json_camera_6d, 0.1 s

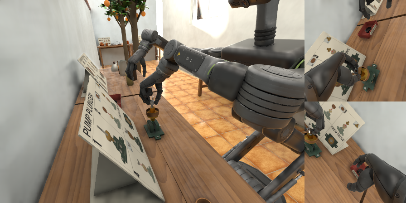R -78 -139 836, 5 91 42, -81 28 -51, 62, tips 15 8 125, 24 85 125, 6 85 125, -10 40 66, -21 39 60. L -1 0 637, 6 91 42, 94 9 -32, 15, tips 16 -30 124, 24 -61 125, 6 -60 125, -10 -43 56, -22 -42 51. Base. Camera 416, -5 -90 -42
{"right": {"position": [-0.078, -0.139, 0.836], "rotation": [0.582, 0.312, -0.751, -0.811, 0.284, -0.511], "gripper": 0.062, "thumb": [0.015, 0.008, 0.125], "index": [0.024, 0.085, 0.125], "middle": [0.006, 0.085, 0.125], "ring": [-0.010, 0.040, 0.066], "little": [-0.021, 0.039, 0.060]}, "left": {"position": [-0.001, 0.000, 0.637], "rotation": [0.324, -0.412, 0.852, 0.945, 0.088, -0.316], "gripper": 0.015, "thumb": [0.016, -0.030, 0.124], "index": [0.024, -0.061, 0.125], "middle": [0.006, -0.060, 0.125], "ring": [-0.010, -0.043, 0.056], "little": [-0.022, -0.042, 0.051]}, "base": [0.000, 0.000, 0.000]}

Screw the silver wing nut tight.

{"right": {"position": [-0.079, -0.139, 0.836], "rotation": [0.582, 0.312, -0.751, -0.811, 0.284, -0.511], "gripper": 0.063, "thumb": [0.015, 0.008, 0.125], "index": [0.024, 0.085, 0.125], "middle": [0.006, 0.085, 0.125], "ring": [-0.010, 0.040, 0.065], "little": [-0.021, 0.039, 0.059]}, "left": {"position": [0.000, 0.006, 0.640], "rotation": [0.323, -0.413, 0.852, 0.945, 0.088, -0.315], "gripper": 0.000, "thumb": [0.018, -0.043, 0.120], "index": [0.022, -0.052, 0.122], "middle": [0.006, -0.056, 0.123], "ring": [-0.011, -0.043, 0.056], "little": [-0.022, -0.042, 0.051]}, "base": [0.000, 0.000, 0.000]}
